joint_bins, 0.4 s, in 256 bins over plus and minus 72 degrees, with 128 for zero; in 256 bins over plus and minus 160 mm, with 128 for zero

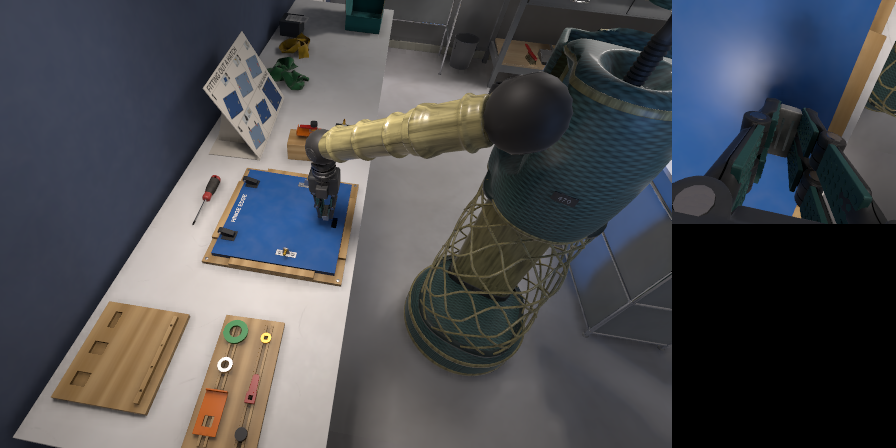R joints 120 -6 -61 125 72 -56 56, 439 -570 76, -5 5 -100, -34 94 7, 19. Torso joints 674. Base. Camera 1074 -224 873, -58 -28 -77, -49 87 5

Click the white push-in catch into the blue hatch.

126 125 129 127 123 123 134 1 128 128 128 128
